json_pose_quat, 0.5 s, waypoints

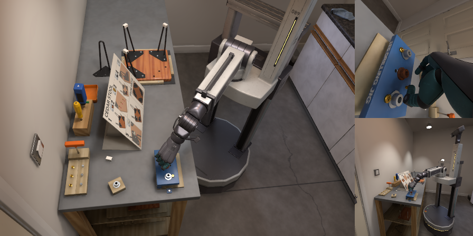R 665 55 79, 18 -42 -89, 90 43 -2, 14, tips 17 25 104, 17 71 105, 6 36 87, -9 31 78, -18 32 70. Base. Camera 1139 451 1192, -50 -36 -79, -65 76 7
{"arm": {"position": [0.665, 0.055, 0.079], "rotation": [0.193, 0.518, 0.822, -0.134], "gripper": 0.014, "thumb": [0.017, 0.025, 0.104], "index": [0.017, 0.071, 0.105], "middle": [0.006, 0.036, 0.087], "ring": [-0.009, 0.031, 0.078], "little": [-0.018, 0.032, 0.070]}, "base": [0.000, 0.000, 0.000]}

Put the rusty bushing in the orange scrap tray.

{"arm": {"position": [0.665, 0.070, 0.066], "rotation": [0.223, 0.585, 0.762, -0.168], "thumb": [0.017, 0.024, 0.104], "middle": [0.006, 0.036, 0.086], "ring": [-0.009, 0.031, 0.077], "little": [-0.018, 0.033, 0.070]}}
